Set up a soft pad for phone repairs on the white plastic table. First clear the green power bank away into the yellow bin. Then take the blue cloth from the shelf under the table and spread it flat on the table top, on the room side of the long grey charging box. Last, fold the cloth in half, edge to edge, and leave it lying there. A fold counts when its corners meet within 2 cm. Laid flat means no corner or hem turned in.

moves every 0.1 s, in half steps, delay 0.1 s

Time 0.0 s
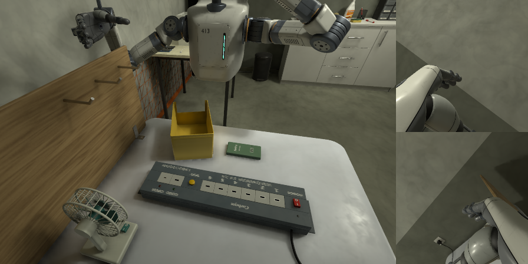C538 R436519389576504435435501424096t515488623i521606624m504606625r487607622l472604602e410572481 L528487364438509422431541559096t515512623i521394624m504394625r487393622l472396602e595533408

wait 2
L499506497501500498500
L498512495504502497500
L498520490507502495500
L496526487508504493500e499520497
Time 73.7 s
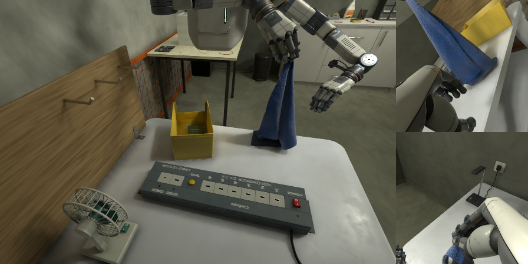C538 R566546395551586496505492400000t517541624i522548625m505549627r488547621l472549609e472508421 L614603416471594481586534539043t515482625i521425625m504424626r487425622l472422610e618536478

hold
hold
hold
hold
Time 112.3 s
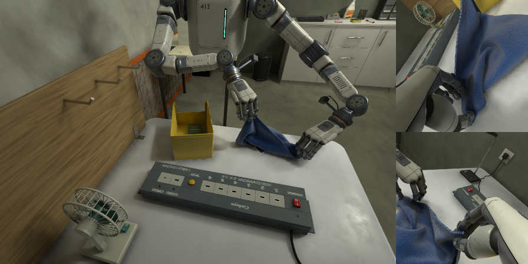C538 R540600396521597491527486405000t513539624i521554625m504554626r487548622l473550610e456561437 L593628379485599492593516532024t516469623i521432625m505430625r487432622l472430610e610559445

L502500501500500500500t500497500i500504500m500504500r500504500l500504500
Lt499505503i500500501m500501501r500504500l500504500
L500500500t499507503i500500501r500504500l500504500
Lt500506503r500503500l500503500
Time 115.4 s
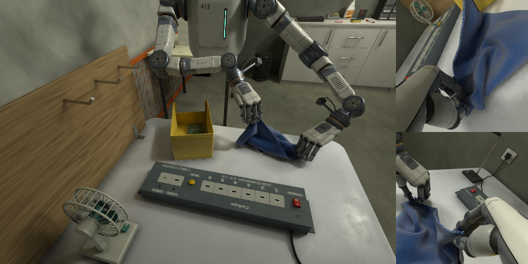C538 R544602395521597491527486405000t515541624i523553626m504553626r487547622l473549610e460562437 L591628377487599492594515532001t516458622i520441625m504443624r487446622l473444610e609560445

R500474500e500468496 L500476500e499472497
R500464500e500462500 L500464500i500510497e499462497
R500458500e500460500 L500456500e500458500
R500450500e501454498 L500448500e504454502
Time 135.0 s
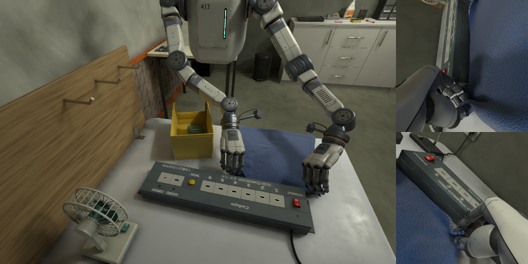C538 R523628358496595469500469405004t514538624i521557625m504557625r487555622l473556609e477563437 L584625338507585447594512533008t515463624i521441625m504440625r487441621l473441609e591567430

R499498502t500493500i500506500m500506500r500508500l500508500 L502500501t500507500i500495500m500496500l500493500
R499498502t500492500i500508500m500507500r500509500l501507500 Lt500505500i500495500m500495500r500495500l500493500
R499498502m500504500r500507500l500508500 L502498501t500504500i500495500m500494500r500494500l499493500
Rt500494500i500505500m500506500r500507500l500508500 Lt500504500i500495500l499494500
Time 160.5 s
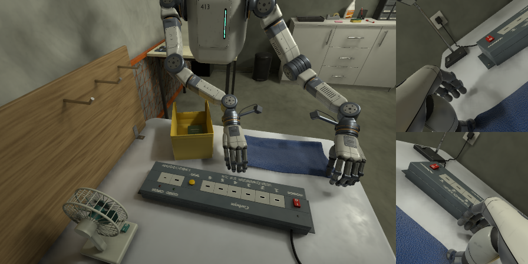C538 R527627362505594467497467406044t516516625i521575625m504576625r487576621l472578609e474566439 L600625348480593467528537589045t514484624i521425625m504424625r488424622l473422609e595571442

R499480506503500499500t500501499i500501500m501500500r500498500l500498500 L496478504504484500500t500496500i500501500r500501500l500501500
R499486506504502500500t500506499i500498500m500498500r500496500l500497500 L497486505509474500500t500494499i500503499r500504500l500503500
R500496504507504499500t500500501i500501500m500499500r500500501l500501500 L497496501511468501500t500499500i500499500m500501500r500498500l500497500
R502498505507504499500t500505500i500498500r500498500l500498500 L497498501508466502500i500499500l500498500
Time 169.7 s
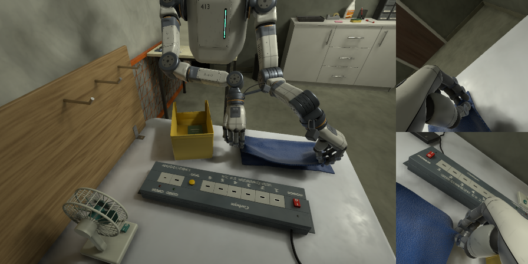C538 R530618380508599492477494403000t515545623i520558626m505552624r488549622l472551609e470564438 L595616357505600504405503531000t516456622i520441625m504442625r487446622l473444609e567577432

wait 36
R504488511495498497500 L506484514492500503500
R507478521487496495500 L510466530482500504500
R507474526484496496500 L512460538479498507500
R510474525484496496500 L512462538479498507500
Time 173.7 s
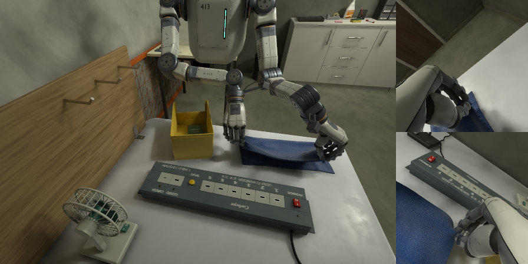C538 R531615383510598486479488403000t515545623i520559627m505552624r488549622l472551609e467565439 L596611361502600495405504531000t516456622i520441625m504442625r487446622l473444609e568581439

R510476525483496498500 L514462539479500507500e524516555
R510476530483494498500 L513464540479500507500e534512557
R509478531483496498500 L513468540479500507500e525510557
R510480534483496498500 L512472542479500507500e514508561
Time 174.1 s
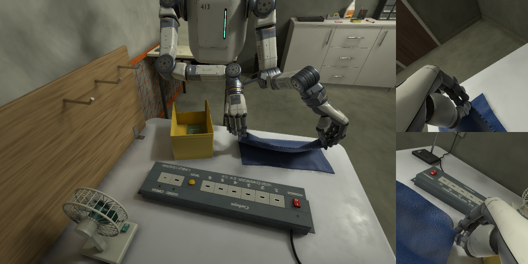C538 R533610387513596475482478404000t515546623i520558627m505552624r488549622l472551609e465567440 L599604368498598480405504530000t516456622i520441625m504442625r487446622l473444609e572583449

R511484537483496498500 L515476546479500507500e518504567
R511486537480496499500 L516478548479500507500e524500573
R511490537485498499500 L513484545484500505500e519496568
R509492536489498499500 L512490542487500504500e519492564
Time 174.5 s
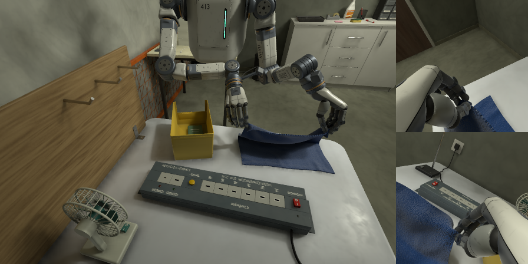C538 R535606394515592463485465408000t515546623i520558627m505552624r488549622l472551609e464569443 L601598377492593465404503529000t517457622i520441625m504442625r487446622l473444609e576584463

R510496534492498498500 L511496539487500504500e520488566
R509500531492498498500 L511498535487500504500e511488562
R505500521 L507498521
L503500508
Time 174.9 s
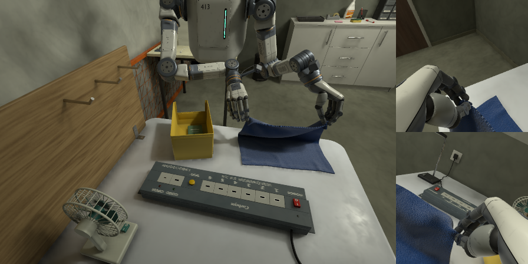C538 R537604402516588456486458410000t515545623i520558626m505552624r488549622l472551609e465571445 L604597385489589455404503529000t517457622i520441625m504442625r487446622l473444609e580582477

hold
hold
hold
hold
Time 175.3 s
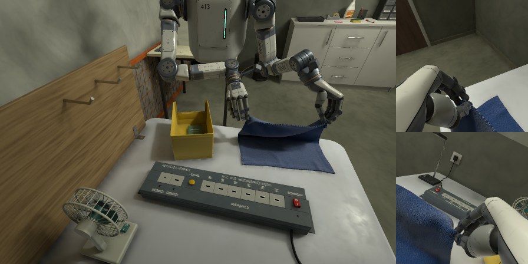C538 R538604403517588455486457411000t515545623i520558626m505552624r488549622l472551609e465571446 L604597386489588454404503529000t517457622i520441625m504442625r487446622l473444609e579582479

hold
hold
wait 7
R497508480504500502500e496490489 L493512479505500498500
R491516460510500503500 L488522458510500494500
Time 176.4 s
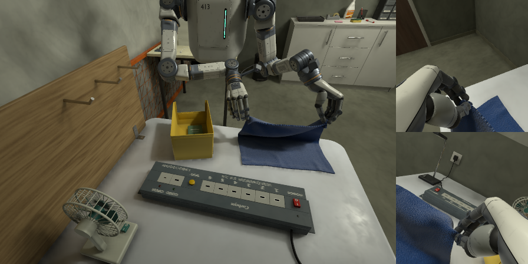C538 R537605402516588456486458410000t515545623i520558626m505552624r488549622l472551609e464570445 L604597386489589455404503529000t517457622i520441625m504442625r487446622l473444609e580582476

R490520450513500505500 L486530448513498491500
R489524454513502505500 L484532452515498492500
R491526460512502504500 L487534455513500493500
R490530461512502504500 L488536458513500493500
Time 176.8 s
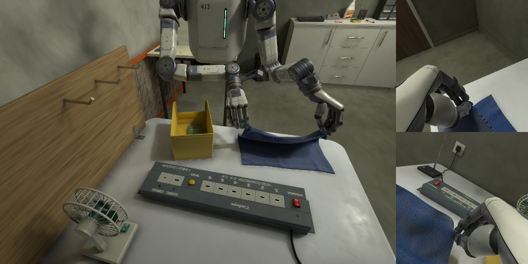C538 R535609393513592463486465407000t515545623i520558626m505552624r488549622l472551609e464569443 L601603377494593463404505528000t517456622i520441625m504442625r487446622l473444609e579584466

R492532462513502502500e509506505 L487540460513498491500
R493532465513502502500e512508506 L489542461513498491500
R494532472510502503500e513502500 L491540469513500493500
R494530477510502503500 L493536474510500494500
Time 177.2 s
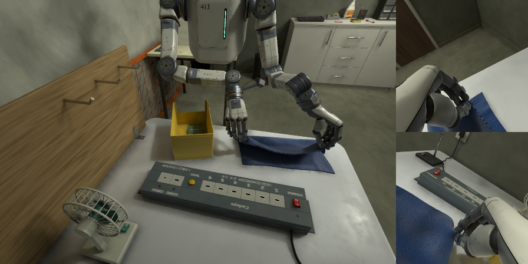C538 R533617385511596473485475404000t515546623i520558626m505552624r488549622l472551609e467569443 L599613367501596474404508528000t517456622i520441625m504442625r487446622l473444609e576584453

R496528482509504500500 L493534479510500494500
R496526485509504500500 L494534481512500495500
R497524487508502502500 L495532484511500496500
R498522490505502503500 L497526487508500497500
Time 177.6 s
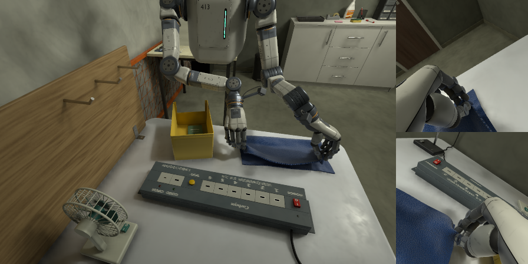C538 R532622382510597479483481403000t515546623i520558626m505552624r488549622l472551609e469569442 L598619363505598481405510529000t517456622i520441625m504442625r487446622l473444609e574583448

R499520493504502502500 L497522492506500496500
R498520495504502500500 L497522492506500496500
R499512497 L498514495
R500504500
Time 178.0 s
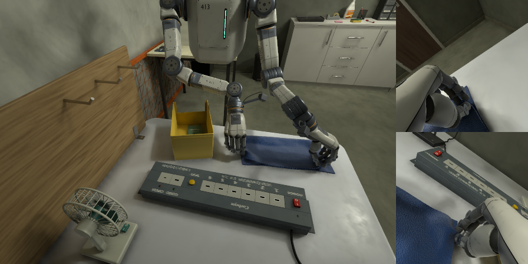C538 R531627380508598483482485403000t515546623i520558626m505552624r488549622l472551609e472569442 L597625361507599487405511530000t516456622i520441625m504442625r487446622l473444609e572582444

hold
hold
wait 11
R501500498499498502500t502513494i500485495m500499499l500501500 L500500500499498497500t500490496i500510497
R502500496496496503500t501505497i500491496m500502500r500504500l500504500 L501500498498498495500t500491497i500509497m500503499
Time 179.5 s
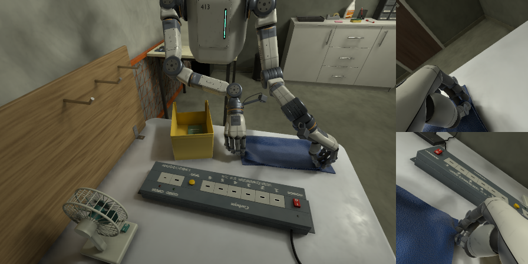C538 R531628380508598483483484403000t515545623i521558627m505552624r488549622l472551609e472569442 L597625361508599487405512529000t517456622i520440625m504442625r487446622l473444609e572582444

R500500496495494502500t501494500i500498498m499506501r500507500l500507500 L501500498498500495500t500496498i500507498m500502499r500498500l499499500
R499500497496494500500t500489502i500502499m499508502r500508500l500509500 L503498499498500495500t499506501i500501499m500497500r500493500l499494500
R499498497496496500500t501484502i500505499m500509501r500511500l500511500 L503498499498498495500t498512502i500497500m500495500r500492499l499491500
R501498498495496502500t500486502i500507500m500507501r500509500l501508500 L503498499498498495500t498514502i500495500m500494500r500492500l500491500
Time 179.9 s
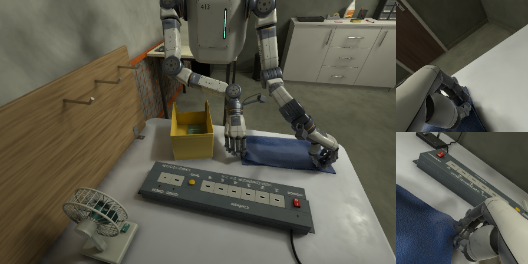C538 R531627379508598480486481403006t515538623i521559625m504558625r488557622l472559609e471569442 L598625361512598486405515528004t516460622i521441625m504441625r487442622l472440609e572582444

R501498498495496502500i500507500m500507500r500509500l500508500 L501498498497500492500t499513502i500493501m500494501r500492500l500492500
R501500498496496500500t500497500i500504500m500504500r500505500l500505500 L501500498t500507501m500496500
L501500498499498497500t500502500i500498500m500498500l500498500
R498500499500498500500
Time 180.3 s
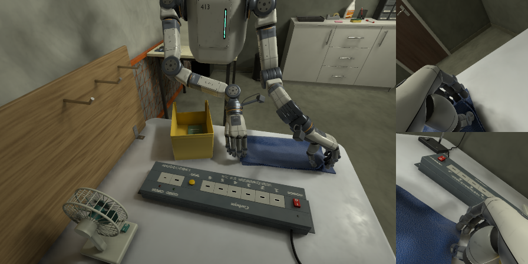C538 R532627379508597477489478403024t515527624i521566625m504566625r488567622l472568609e470569442 L598625361516597484406520528024t515473625i521434626m504434625r487433622l472431609e572582444

hold
hold
L499494502498500495500
L499488502497500487500
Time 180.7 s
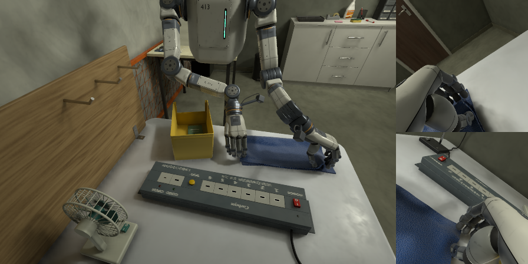C538 R531627379508597477490478403024t515527624i521567625m504566625r488567622l472569609e470569442 L598624360517597484406520527024t515473624i521434625m504434625r487433622l472431609e572582444

L497486501496500485500
L497488501496500487500
hold
L500498500499500497500
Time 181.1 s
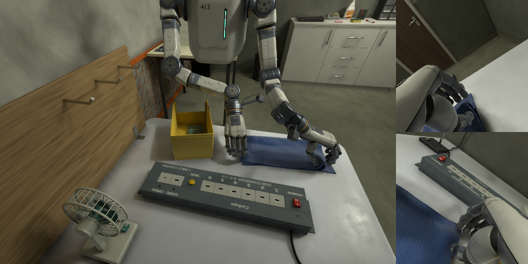C538 R531627379508597477490478403024t515527624i521567625m504566625r488567622l472569609e470569442 L598622361526595481408530526024t515473624i521434625m504434625r487433622l472431609e571583445

hold
hold
L511502501504502509500e516496499
L521504504509502518500
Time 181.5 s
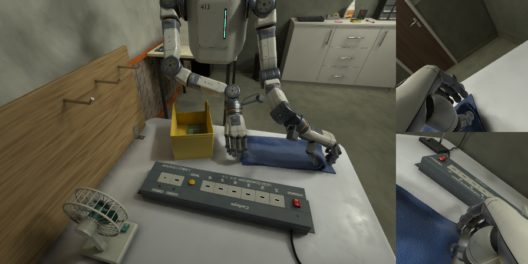C538 R531627379508597477490478403024t515527624i521567625m504566625r488567622l472569609e470569442 L599622361524595482408528527024t515473624i521434625m504434625r487433622l472431609e572582445

L518508505510502521500
L510514503511502519500
L504516500510500516500
L502516501509500513500
